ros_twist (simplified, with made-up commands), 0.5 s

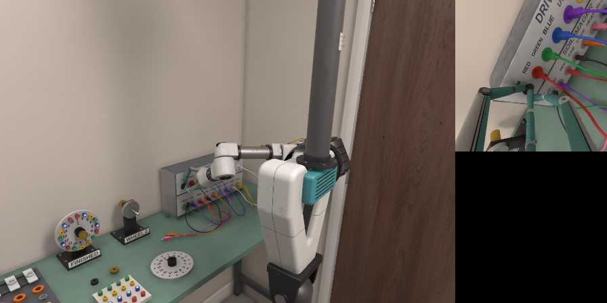R 662 -240 161, 84 -10 -53, -52 7 -85, 12, tips 0 -21 199, -9 10 196, 2 -3 195. Base. Camera -272 614 716, 61 -74 -29, -77 -64 2

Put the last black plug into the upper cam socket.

twist: {linear: {x: 0.006, y: 0.001, z: 0.007}, angular: {x: 0.00, y: 0.00, z: 0.00}}
gripper: {position: 0.017}
thumb: {thumb_x: 0.000, thumb_y: -0.008, thumb_z: 0.004}
index: {index_x: 0.000, index_y: 0.000, index_z: 0.000}
middle: {middle_x: 0.000, middle_y: 0.000, middle_z: 0.000}
cmd_vel: {linear: {x: 0.000, y: 0.001}, angular: {z: 0.000}}
